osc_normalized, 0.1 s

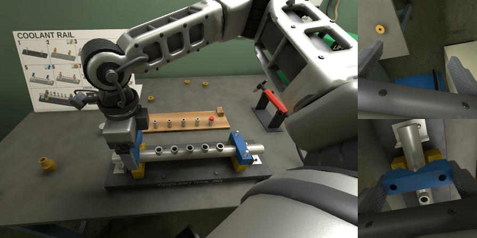R 344 -75 100, 0 0 -100, 87 -50 0, 88. L 361 331 217, 9 5 -99, -56 83 0, 99. Base. Head -34 44. Camera 107 -46 401, 60 -40 -69, -56 -83 0

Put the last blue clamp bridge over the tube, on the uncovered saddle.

[-0.002, -0.002, -0.019, 0.000, 0.000, 0.000, -0.41, 0.000, 0.000, 0.000, 0.000, 0.000, 0.000, -0.80, 0.000, 0.000, 0.000, 0.000, 0.000]
